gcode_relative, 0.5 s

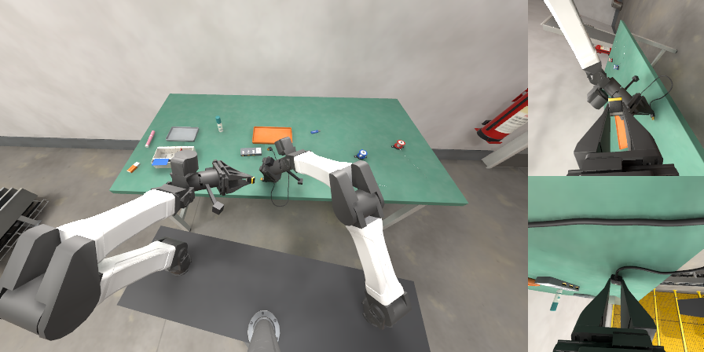R 472 94 818, 6 70 -71, -100 6 -2, 18. L 325 132 1017, 58 -76 -30, -42 3 -91, 21. Camera 24 15 1495, 56 12 -82, 20 -98 0

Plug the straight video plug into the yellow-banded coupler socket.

T1 G91 G1 X0.3 Y0.2 Z-5.0 A-0.2 B0.2 C0.0 S32.9
T2 G91 G1 X0.0 Y0.0 Z0.0 A0.0 B0.0 C0.0 S11.2
